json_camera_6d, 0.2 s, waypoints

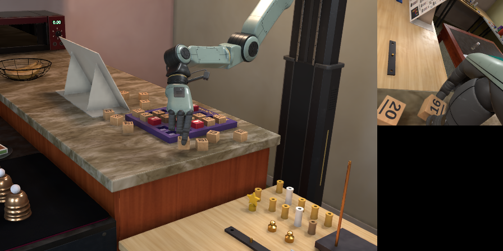R -17 35 1479, -4 94 33, 7 34 -94, 18, tips 20 29 149, 20 80 151, 9 52 81, -13 48 73. Base. Camera 585, 4 -94 -33
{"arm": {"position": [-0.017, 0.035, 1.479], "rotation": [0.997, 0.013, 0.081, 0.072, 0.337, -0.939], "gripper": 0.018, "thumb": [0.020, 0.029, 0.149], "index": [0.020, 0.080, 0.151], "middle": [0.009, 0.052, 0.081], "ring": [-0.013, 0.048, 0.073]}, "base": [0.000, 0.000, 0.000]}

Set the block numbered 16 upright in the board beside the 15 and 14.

{"arm": {"position": [-0.017, 0.031, 1.477], "rotation": [0.997, 0.013, 0.081, 0.072, 0.337, -0.939], "gripper": 0.003, "thumb": [0.021, 0.037, 0.148], "index": [0.021, 0.072, 0.149], "middle": [0.008, 0.052, 0.078], "ring": [-0.013, 0.049, 0.071]}, "base": [0.000, 0.000, 0.000]}
